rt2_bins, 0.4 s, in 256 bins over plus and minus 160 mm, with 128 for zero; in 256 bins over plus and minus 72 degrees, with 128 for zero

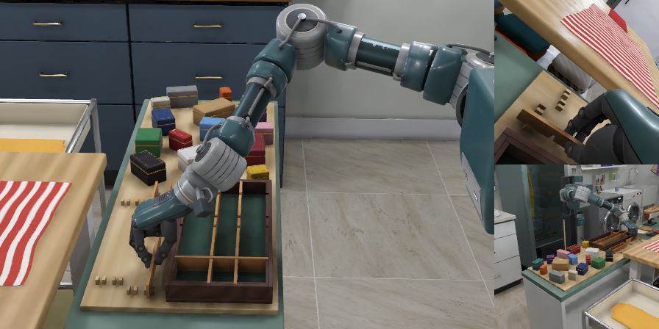R 644 -17 847, 9 0 -100, 100 1 9, 0, tips 15 38 124, 25 53 126, 6 53 125, -10 40 61, -20 38 55. Base. Camera 442 1108 1647, 3 -88 -47, -100 -3 1

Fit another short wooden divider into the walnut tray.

0 110 113 169 128 128 156 254 128 128 128 128 128 128 128 128 128 128 128 128 128 128 128 128 128 128
